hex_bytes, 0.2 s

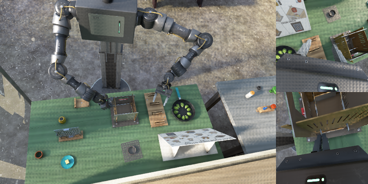R -58 1387 618, 49 87 9, 18 0 -98, 5. L 290 1203 581, -19 82 -54, -94 0 33, 70. Base. Camera 1460, 10 87 47, 99 -11 0

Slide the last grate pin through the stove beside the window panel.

83D801826800800800FFF8008008008008008005CD800800800
